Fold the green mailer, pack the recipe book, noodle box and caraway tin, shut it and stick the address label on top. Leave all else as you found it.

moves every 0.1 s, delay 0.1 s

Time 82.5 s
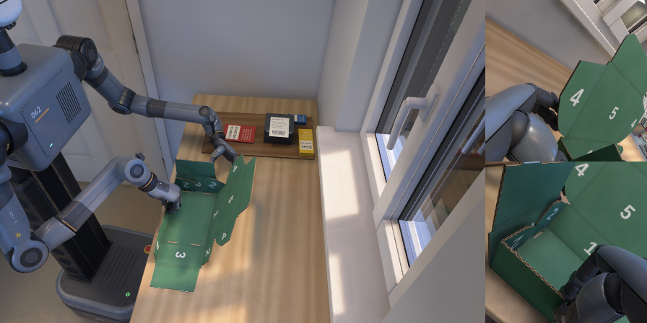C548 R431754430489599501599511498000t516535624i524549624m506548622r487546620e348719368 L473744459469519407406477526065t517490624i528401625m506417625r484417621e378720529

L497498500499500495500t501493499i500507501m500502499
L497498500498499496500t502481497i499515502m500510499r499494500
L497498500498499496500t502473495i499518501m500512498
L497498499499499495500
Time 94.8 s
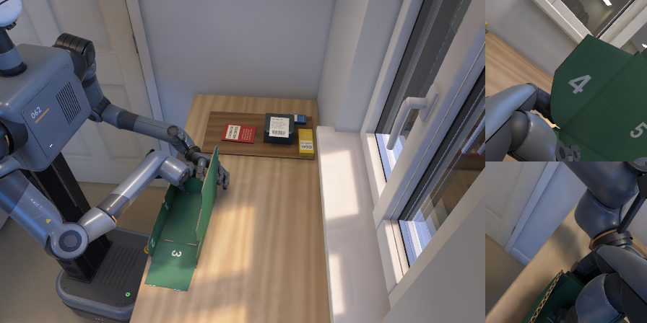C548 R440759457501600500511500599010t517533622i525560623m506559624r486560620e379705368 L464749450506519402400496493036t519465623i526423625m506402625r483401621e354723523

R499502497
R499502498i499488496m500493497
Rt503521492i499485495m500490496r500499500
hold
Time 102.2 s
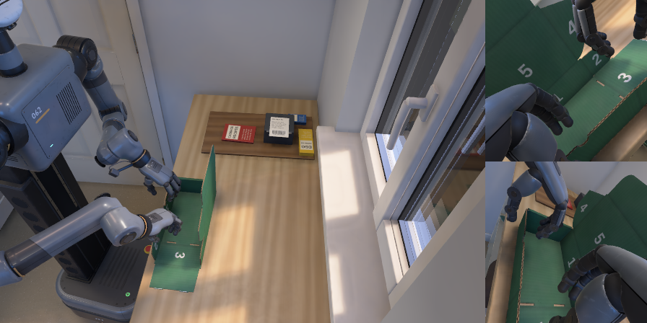C548 R432735392503600504561495579031t517523624i526570625m506571624r485571620e338686331 L426742433497600501404497529044t517484623i526423625m506423625r485423621e370724518

hold
L500504499t500496500i500504500m500505500r500505500
L501513499500499501500t500495500i500505500
L502520499500498501500m500505500r500505500
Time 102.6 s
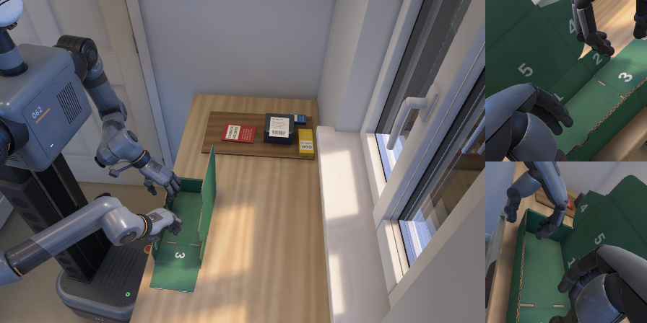C548 R433735392503600504561495579031t517523624i526570625m506571624r485571620e338686331 L426743433497600501404497528042t517483623i526424625m506424625r485424621e370724518

L502522499500498501500t500496500i500504500m500505500r500505500
L501521498500498500500t500497500i500504500m500505500r500505500
L501515499t500497500i500504500m500506500r500505500
L500509499500499500500t500497500i500504500m500506500r500505500
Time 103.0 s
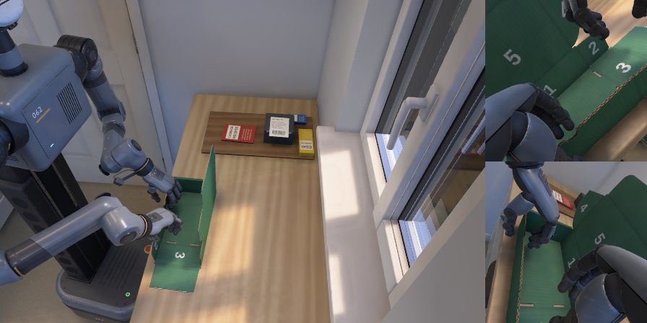C548 R433735393503600504561495579031t517523624i526570625m506571624r485571620e338686331 L426752433496600501403496525031t517478623i526430625m506431625r485430621e368724518

L500504500t500496500i500504500m500506500r500505500
Lt500496500i500504500m500506500r500505500
Lt500496500i500504500m500506500r500505500
Lt500496500i500504500m500506500r500505500
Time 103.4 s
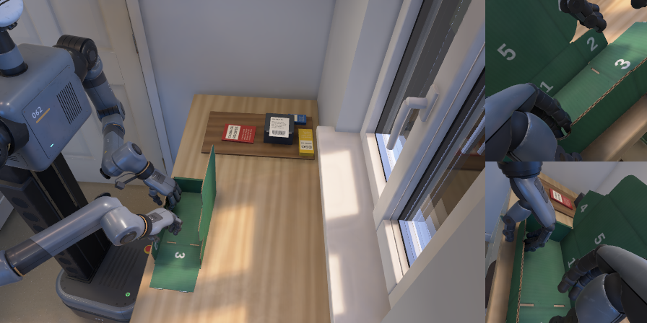C548 R433735393503600504561495579031t517523624i526570625m506571624r485571620e338686331 L427754432496600501403496524021t517474623i525435625m506438625r486437621e368724518

Lt500496500i500505500m500506499r500505500
Lt500496500i500505500m500506499r500505500
L499499500t500496500i500505500m500500499r500505500
L498499501t500496500i500505500m500498500r500505500
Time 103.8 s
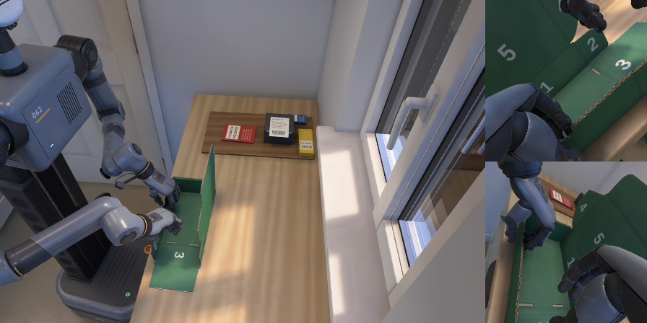C548 R433735392503600504561495579031t517523624i526570625m506571624r485571620e338686331 L427754432496600501403496524010t517469623i525440625m506445625r486443621e368724518

L498499501t500496500i500505500r500505500
Lt500495500i500502500
Lt500495500i500499500
Lt500495500
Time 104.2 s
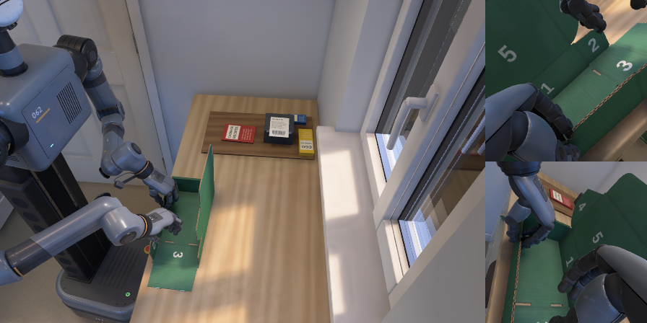C548 R433735393503600504561495579031t517523624i526570625m506571624r485571620e338686331 L426754433496600501403496524004t517465623i524445625m506443624r487448621e367724518

Rt506503501i500505500m500504500r500505501 Lt500495498i500505498m500501499r500501500
Rt507511498i501506501m500506501 Lt501486494i499512496m500504498
Rt507512497r500505501 Lt503477489i499517494m500507497r500505498
Rt506512496i501506500m500506501r500506501 Lt503475488i499516493m500507497
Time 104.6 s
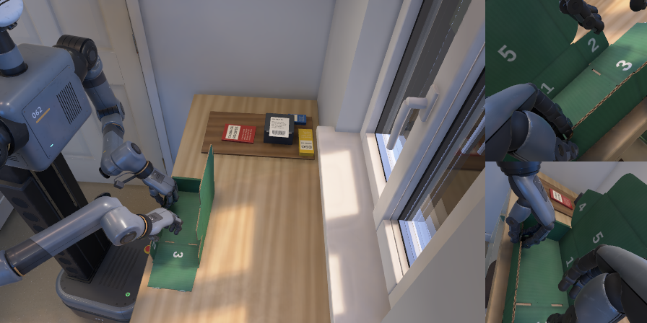C548 R433735393503600504561495579031t522526624i526574625m506574625r485574621e338686331 L426754433496600501403496524000t517461623i524445624m506444624r487449621e367724518

Rt506512496i501506500m500506501r500506501 Li499516493m500505498r500505498
Rt506512495i501506500m500506501r500506501 Li499516493
Rt505511495i501506500m500506501r500506500
Rt505511494i501506500m500506501r499506500 L500500500
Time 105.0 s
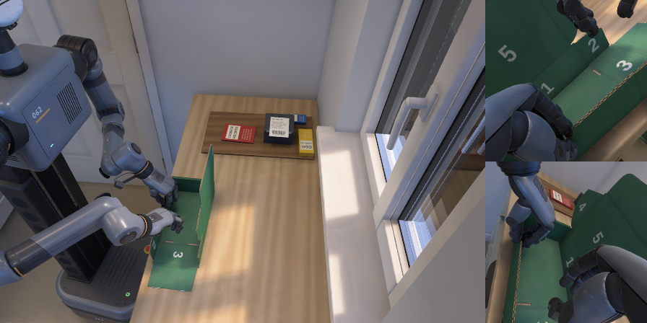C548 R433735393503600504561495579023t529541619i527581626m506581626r484581622e338686331 L426754433496600501403496524000t517460622i524446625m506447623r487450621e367724518

Rt504511494i501506500m500506501r499506500
Rt504511493i501506500m500506500r499506500
Rt503510492i501506499m500506500r499506500
Rt503510492i501506499m500506500r499506500
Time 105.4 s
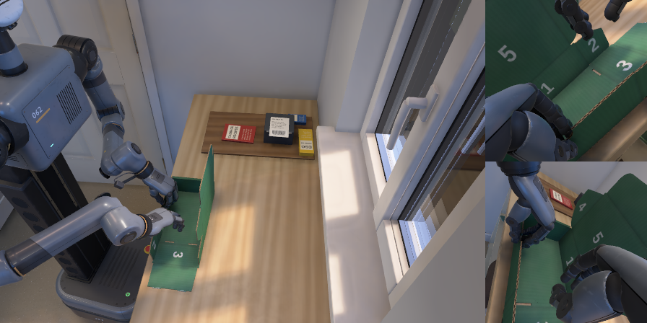C548 R433735393503600504561495579017t535555612i527588626m506589627r484588623e338686331 L426754433496600501403496524000t517460622i524446625m506447623r487450621e367724518

Rt502509492i501506499m500506500r499506499
R501502492t502508493i501506499m500506500r499506499 L501500501500500501500
R503506479t502506495i501506499m500506500r499506499 L503500502500500503500
R505509471499500501500t502505496i501506499m500506500r499506499 L506500504501500503500
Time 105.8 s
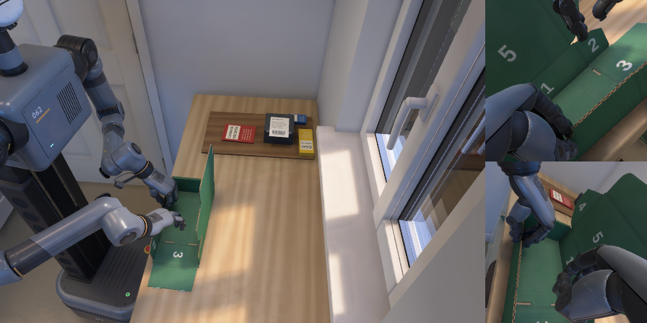C548 R433736391503600504561495579013t538566602i528596624m506596627r483596622e338685331 L426754433495600501403495524000t517460622i524446625m506447623r487450621e367724518

R508509471t502505497i501506499m500506500r499506499 L509499507501500503500
R512509474499499501500t502505497i501506499m500506499r499506499 L511500511501500503500
R514509477498499501500t502505497i501506499m500506499r499506499 L512500514e506498508
R516509480498499501500t501505496i501506498m500506499r499506498 L513500516e505497511
